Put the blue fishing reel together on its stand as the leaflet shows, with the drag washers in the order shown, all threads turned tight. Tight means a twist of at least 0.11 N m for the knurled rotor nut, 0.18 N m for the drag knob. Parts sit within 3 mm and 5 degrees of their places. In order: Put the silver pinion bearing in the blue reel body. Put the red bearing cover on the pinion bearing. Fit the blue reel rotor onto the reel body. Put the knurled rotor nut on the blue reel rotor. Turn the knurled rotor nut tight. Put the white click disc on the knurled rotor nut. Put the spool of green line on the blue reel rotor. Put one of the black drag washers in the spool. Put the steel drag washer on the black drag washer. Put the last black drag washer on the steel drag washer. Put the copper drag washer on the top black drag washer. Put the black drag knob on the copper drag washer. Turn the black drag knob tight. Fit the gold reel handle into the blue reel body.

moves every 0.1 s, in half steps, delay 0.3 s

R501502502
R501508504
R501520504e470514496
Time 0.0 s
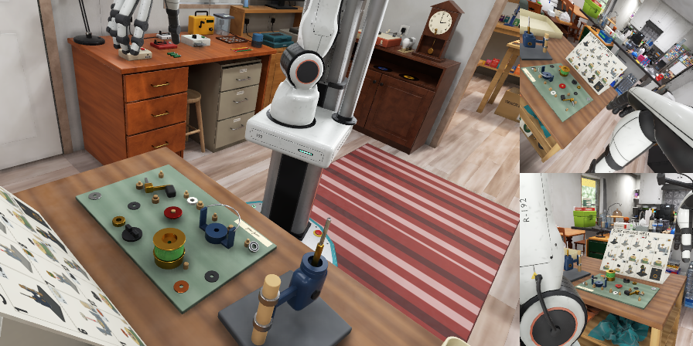C532 R446557482500600501456501410136t521484675i530648677m506649678r482650673l460647646e559483539

R503536505e472532496
R503548505e472542496
R501552504e470540496
R501548504e470538496
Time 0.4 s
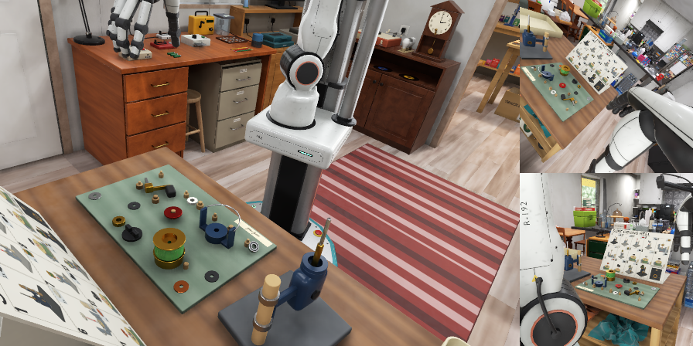C532 R446560482500600501456501410136t521484675i530648677m506649678r482650673l460647646e559484539

R501536504e472538496
R501520504e474534497
hold
hold
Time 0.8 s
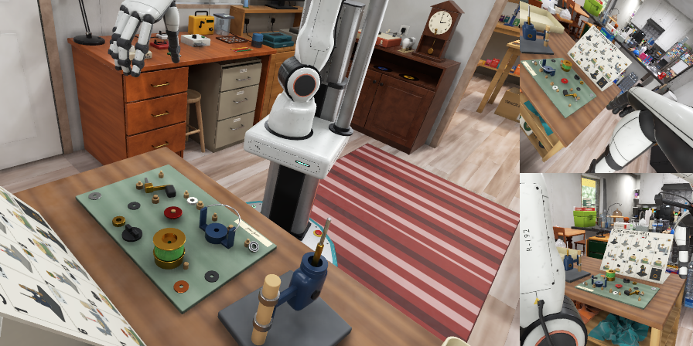C532 R446571482500600501456501410136t521484675i530648677m506649678r482650673l460647646e559493539

hold
hold
hold
B502502500
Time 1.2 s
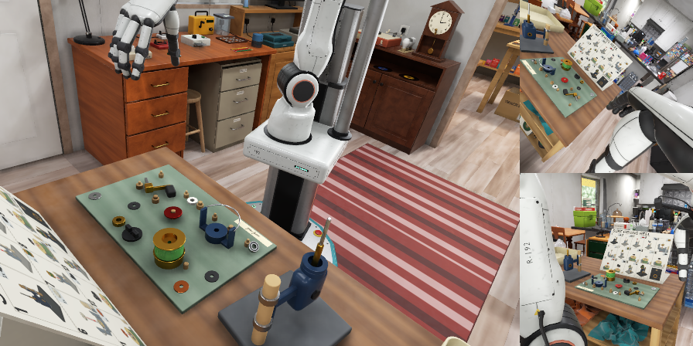C532 R446572482500600501456501410136t521484675i530648677m506649678r482650673l460647646e559498539

B506510500
B513520500
B519530500
B525539499
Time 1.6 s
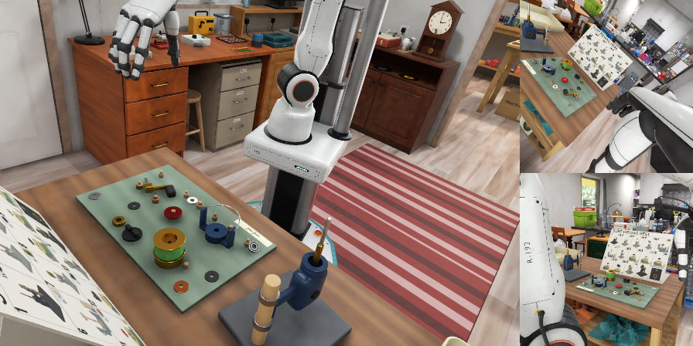C532 R446572482500600501456501410136t521484675i530648677m506649678r482650673l460647646e559498539

B529546499
B533551499
B535554499
B534554499
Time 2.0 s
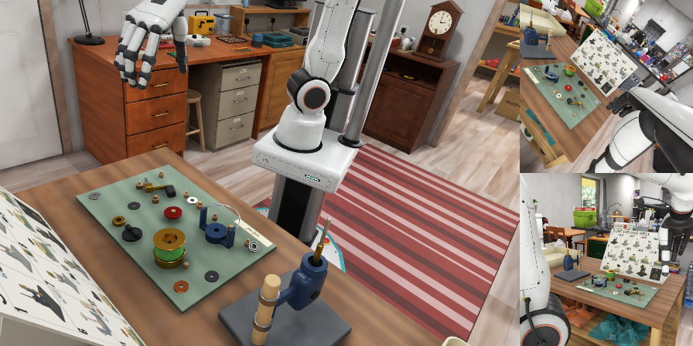C532 R455572467500600501455501410136t521484675i530648677m506649678r482650673l460647646e566498527

B533552500
B531549500
B528544499
B522536499
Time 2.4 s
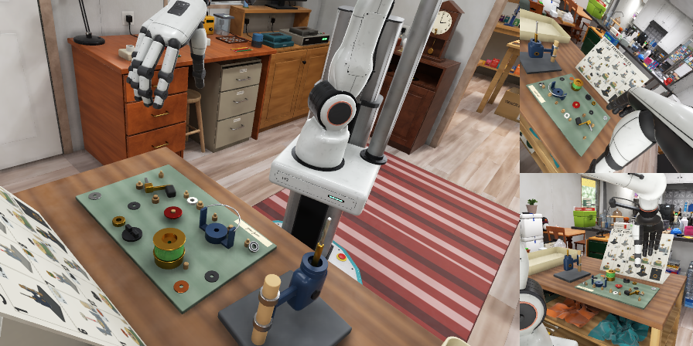C532 R469572444500600501455501411136t521484675i530648677m506649678r482650673l460647646e580498503

B516527499
B510516499
B504507500
hold
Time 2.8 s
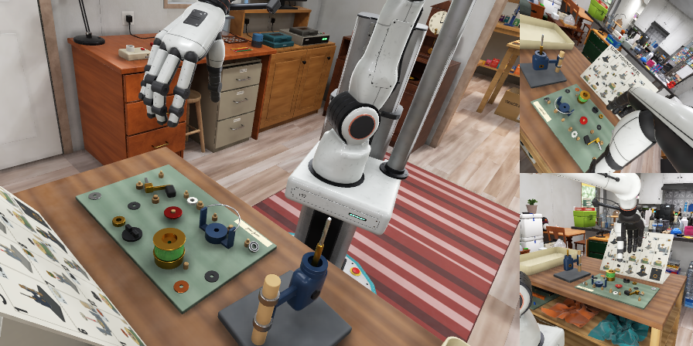C532 R479572427500600501455501411136t521484675i530648677m506649678r482650673l460647646e592498484

hold
hold
R504502499i499500500m500497500
Ri497500500m500473498r500485502l500497502
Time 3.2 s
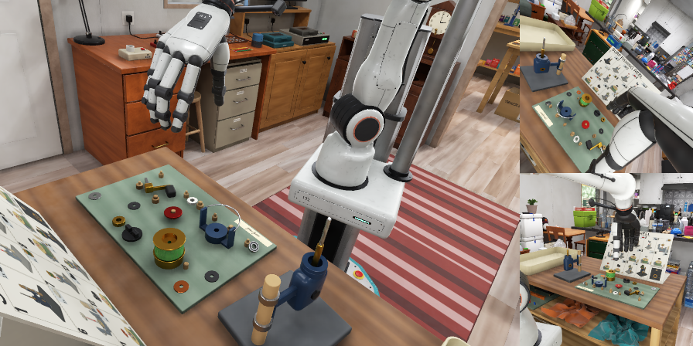C532 R481572424500600501455501411136t521484675i530648677m506649678r482650673l460647646e595498480

Ri494500500m501438479r501441491l502469509
Ri493500499m502424446r502417458l509424494
Rm503447440r503431425l510415454
Rm502479458r502470436l506448436
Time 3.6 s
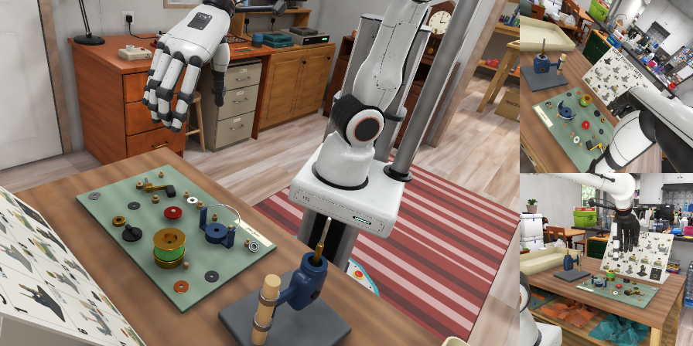C532 R481572423500600501455501411133t521485675i528648677m506630677r482639674l460644647e595498480

R504500501m501496485l501488453
Rm500498491r501500492l500501479
Ri500501500m500499494r501500497l501501493
R510506494501500502500t500506501i500496500l501500496
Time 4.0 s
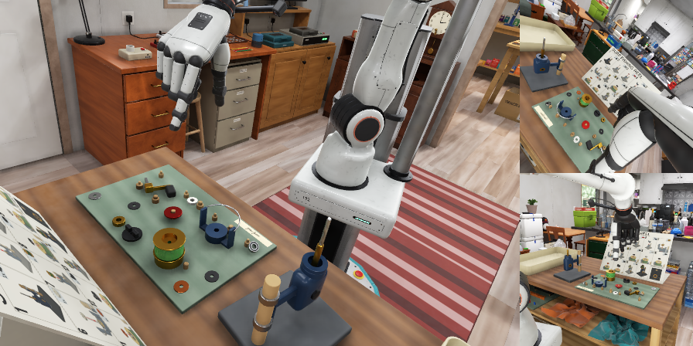C532 R481572423500600501455501411097t521484675i522643678m509563613r485557599l469553598e595498480

R519514484t500511501i500490500
R529522471503500505500t500513501i500488500
R538528461504502509500t500513500i500489500
R547536449505502512500t500512500i500488500
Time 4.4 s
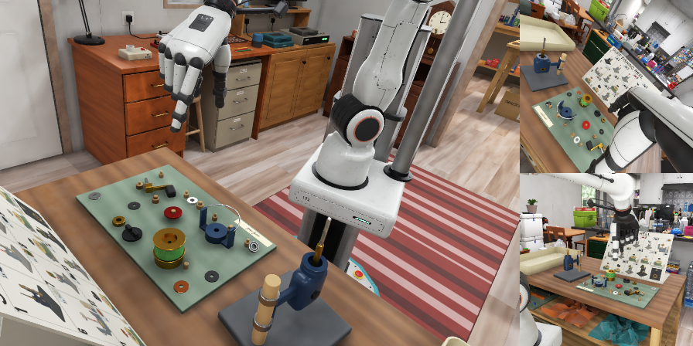C532 R482573422499600501455501411091t522488676i522640678m509561606r486557594l470555586e595498480

R554542440505502512500t500512500i500488500
R560546433505502514500t500513500i500489500
R560546433505500514500t500512500i500488494
R562548432505500514500t500510499i500488488
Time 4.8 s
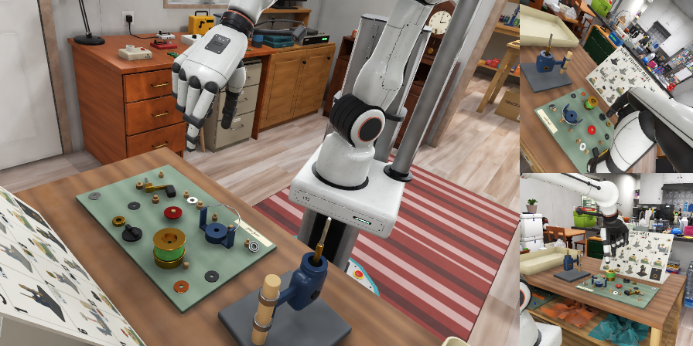C532 R490580413493600505454502411066t522505677i522623678m509561606r486557594l470555585e600499484

R563550430505502514500t500509493i501488480
R562550432503502513500t500510486i502490485
R559550435503500513500t500507486i502490492
R551548443503500511500i501491498
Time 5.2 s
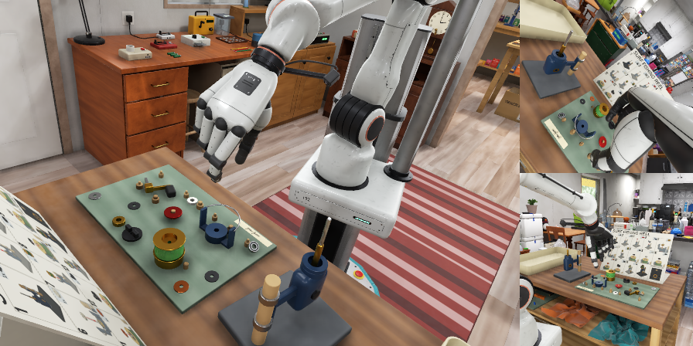C532 R501590399484598511453502412043t522520676i522606669m509561606r486557594l470555585e601500491

R542550453502500509500t502506491
R529546471500500506500t502511494
R518542486t502510495i500499500
R510530494t499497502i500498500m500501500l500500499
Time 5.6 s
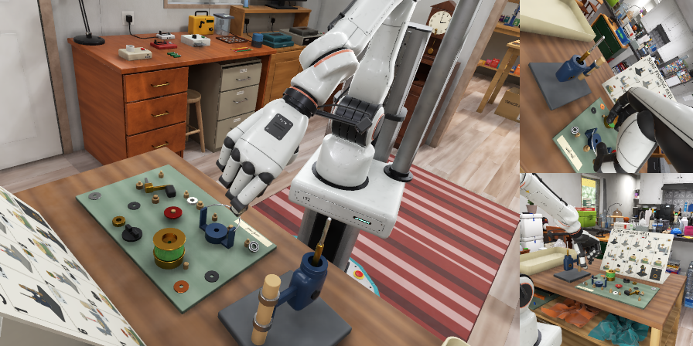C532 R511600386475596515452501413027t522529661i524593657m509561606r486557594l470555585e593499492

Rt500501498i501493497m500501497r500501497l500501497
Rt501504499i500499500m500501500r500501500l501500500
Rt501507497i500497499m500500499r500500499l501500499
Rt501503500i500503501m500500502r500500502l500500501
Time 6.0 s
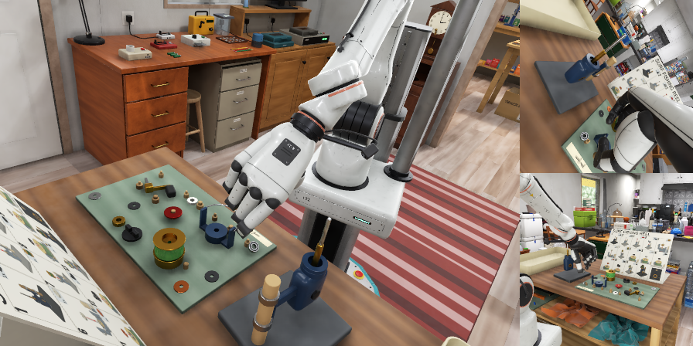C532 R513608382474595515452500413020t523536656i524592657m509562605r486557594l470555585e589498487

hold
Rl500500501
Ri499501500
hold
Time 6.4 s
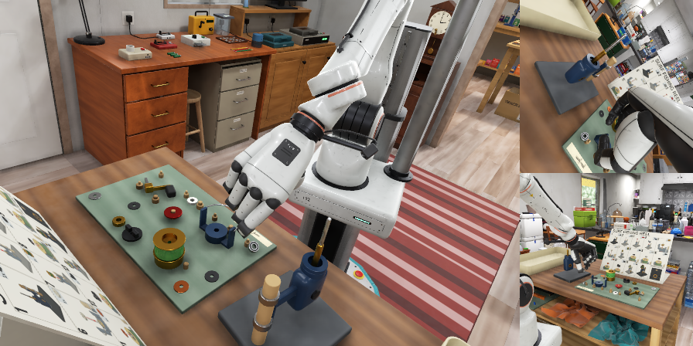C532 R514608382474595515452500412013t524542654i525590656m509562605r486557593l470556584e589498487

hold
R506502502
R508502502
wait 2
R504502499
hold
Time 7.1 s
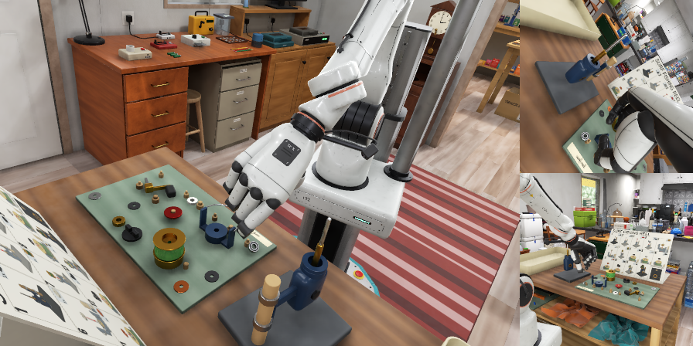C532 R514608382474595515452500412014t525542655i524592656m509562606r486557594l470556585e589498487

R504502501
R505512504501504502500
R507522504503508505500
R507534504504510507500
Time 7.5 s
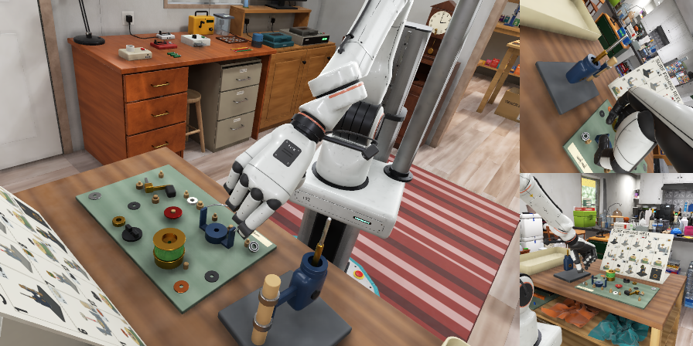C532 R514608382474595515452500412014t525542655i524592656m509562606r486557594l470556585e589498487

R507540506506514508500
R508548508506516508500
R506548508506514510500
R505544505504508507500
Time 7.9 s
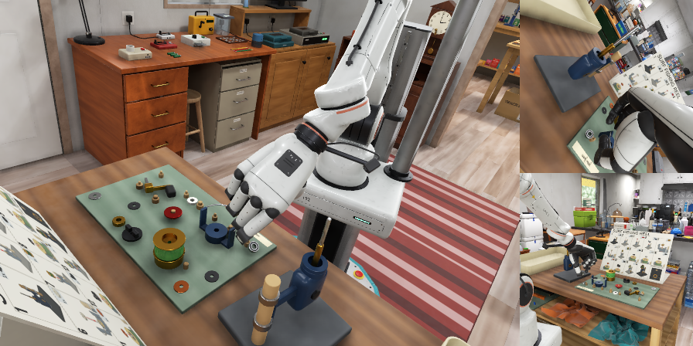C532 R514613383471594519446500416014t525542655i524592656m509562606r486557594l470556585e588497485

R506538502
R505530504
R503520503499500502500
hold
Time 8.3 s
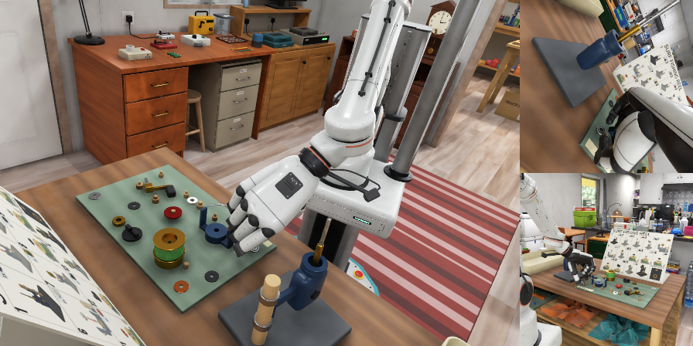C532 R515623385469592525439501421014t525542655i524592656m509562606r486557594l470556585e584497477

R504506501r499500500
Ri500501501
Rt500500501
hold
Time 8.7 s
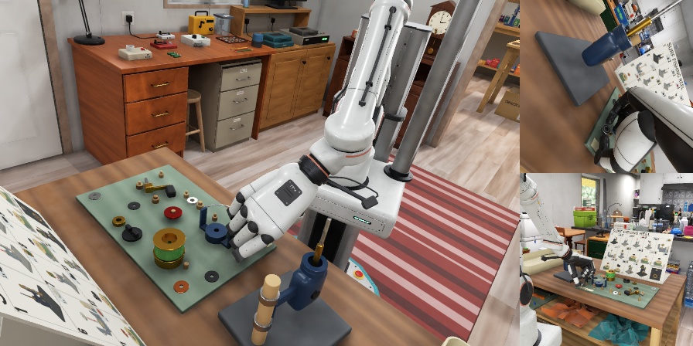C532 R515625385468592524439500421014t524541654i525591656m509562606r486557594l470556585e583497474

Ri499501502
hold
hold
R503504503t501500501
hold
Ri499502502
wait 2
Rt501505500i501495501
Ri501495500
hold
Rt500503500i501494500
Ri500495500
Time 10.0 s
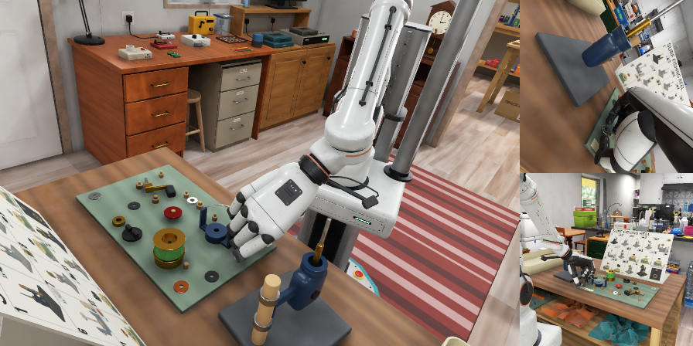C532 R515625384468592524439500421013t524542655i524591657m509562605r486557594l470556585e583497474

Rt500502500i500495500
Rt500499499i500499500
Rt500501499i500498499m500500498r500500498l501500498
Rm500499495r500500496l501500496
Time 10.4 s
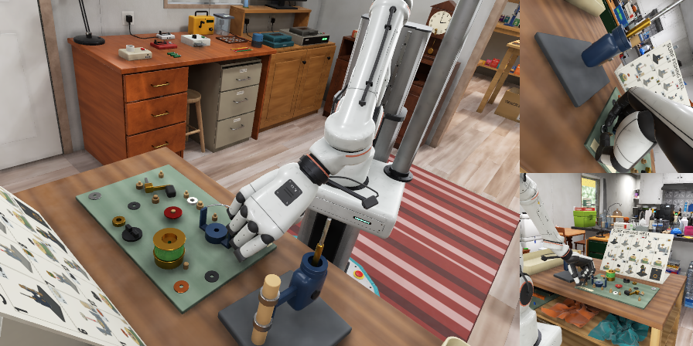C532 R515625384468592524439500421005t524547655i526585656m509562605r486557594l470556585e583497474

Rt501503499i501496499r500500496
Rm500500495r500500496l501501496
Rt501503499m500500496r500501496
Rm500501496l500501497
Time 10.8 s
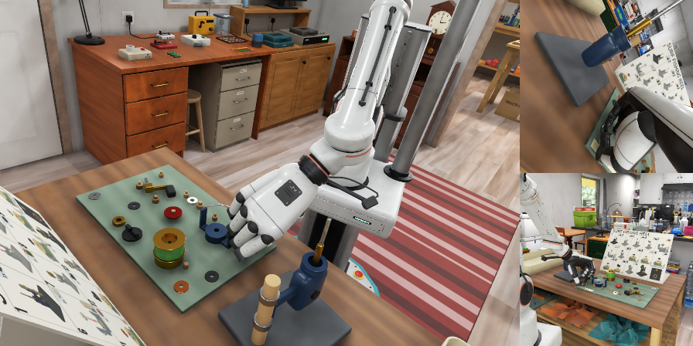C532 R515625384468592524439500421004t524547654i525584656m509562603r486557592l470556583e583497474

R504502501500500500500r500501497
Rm500501498r500502498
hold
hold
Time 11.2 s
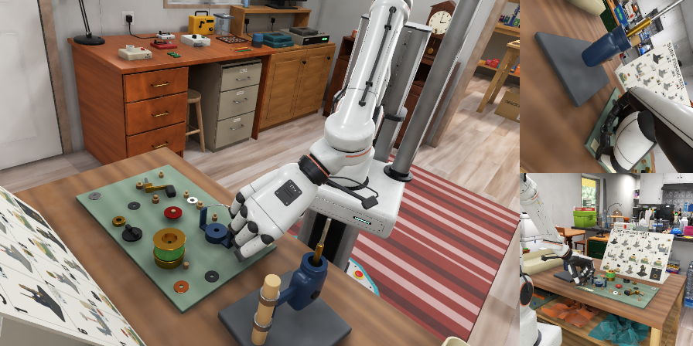C532 R515625384468592524439500421004t524547654i526583656m509562597r486557587l470557579e583497474

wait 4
Rt500502499i500498499
Rt500501500i500499500
Rt500499500i500501500
R503504503502500501500t500498500i500502500
Rt500498500i500503500
Rt501497500i500503500
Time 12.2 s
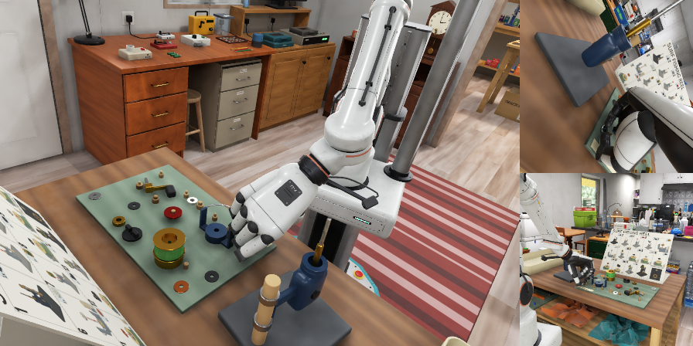C532 R515625384468592524439500421004t524547654i526583656m509562595r486559585l469557578e583497474

Rt500494501i499508501m500500502r500499502l500500501
Rt500493502i498509502m500499506r500498504l501499503
Rt500494501i498509502m500499507r500498505l501499505
Rt500495501m500500506r500498504l501498504
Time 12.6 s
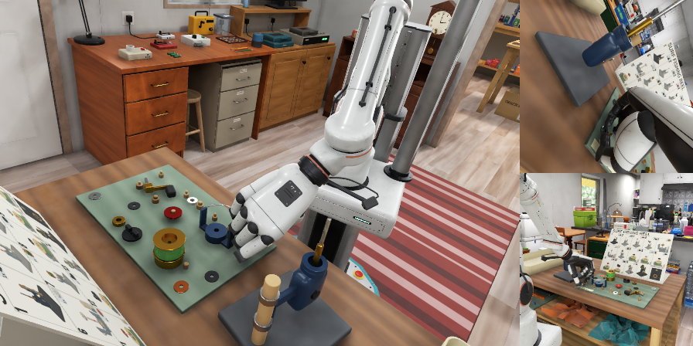C532 R515625384468592525439500421007t524545654i526585655m509562595r486559585l469557578e582497473

Rt501496501r500500503l500500503
Rt501498501i499503502m500500503r500500503l500500502
R503500503i499502502
R503492503t501503500i500501501
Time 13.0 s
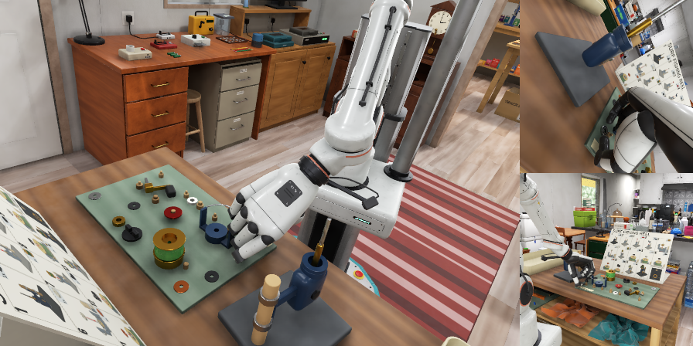C532 R515625384468592525439500421017t524539654i524593656m509561603r486557591l470555582e582497473

R503480503t500506499i500497499m500500499r500501499l501500499
R502460501t500509498i501493497m500500495r500500496l501501496
R504446501500502500500t500509497i501492496r500500496
R504440499498506499500t500498500i500500501m500500502r500500502l500500502
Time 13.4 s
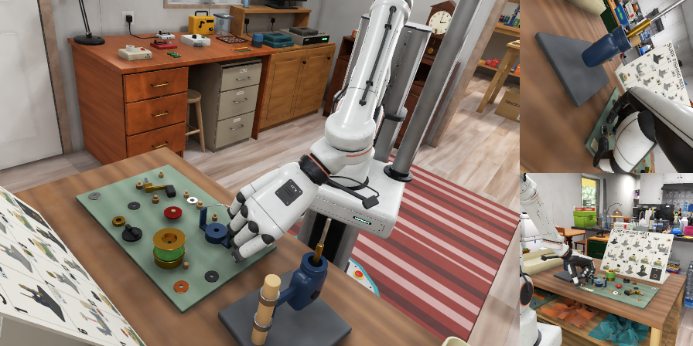C532 R515625385468592525439500421019t525538655i524595657m509561605r486557593l470555584e583497474

R504444499498512501500t500498500i500499500m500500502r499501501l500500501
R504462499495524503500t499494502i499504502m500500503r500500503l500500503
R504480499493532504500t500497501m500501502r500500502l500500502
R504490499495536505500t500498501
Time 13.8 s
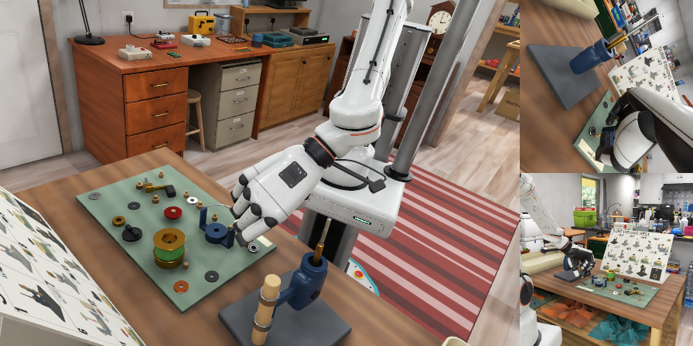C532 R515614384468592524438499422006t525547653i525588654m509561601r486557590l470556581e585497481

R504490499494536507500
R506490500494536507500
R506488500492536506500
R504488499492536506500
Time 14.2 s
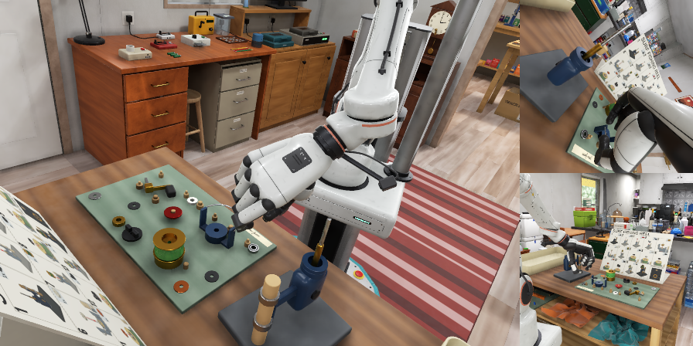C532 R515608384472592526422494437014t524541654i524592656m509562605r486557594l470556585e585497480

R504488499495536505500
R504490501495536505500
R504490499492536506500
R504488499492536506500
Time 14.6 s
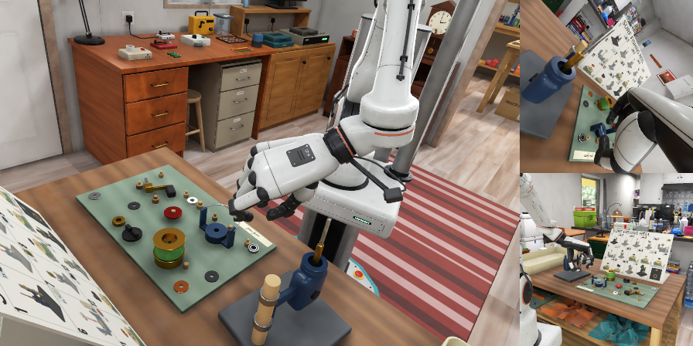C532 R516605384475593527409486461014t524541655i524592656m509562605r486557594l470556585e583497474

R504488501495534505500
R504488501495536505500
R504490499495536505500
R504492499493536504500
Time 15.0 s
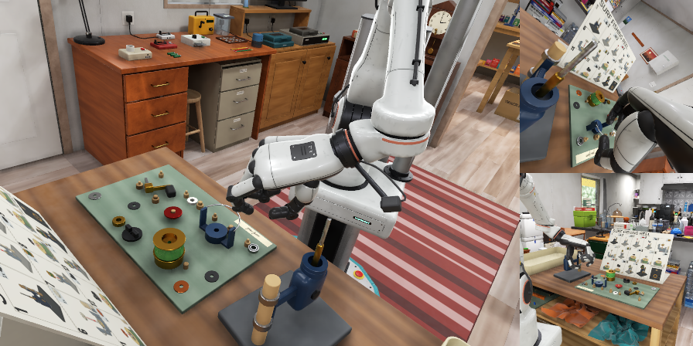C532 R516602384479594527402481488014t524541655i524592656m509562605r486557594l470556585e582498467

R504492501492536506500
R504492501494534507500
R504494499495534505500
R504496501493536504500
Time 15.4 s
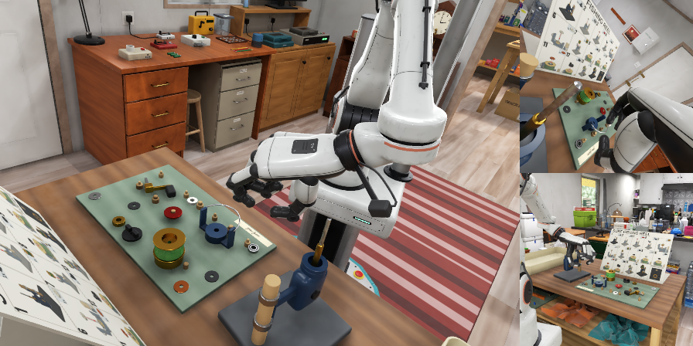C532 R516599384483595526404478516014t524541655i524592656m509562605r486557594l470556585e581499460

R504498501493536504500
R504498501493536504500
R504500501493536504500
R506500502493534504500
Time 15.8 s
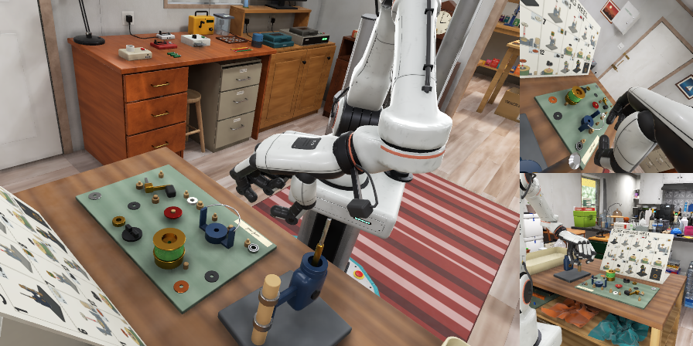C532 R517598384486596525413476542014t524541655i524592656m509562605r486557594l470556585e579501453

R506502502492534506500
R504504501492536506500
R504506501493536504500
R504504501493534504500
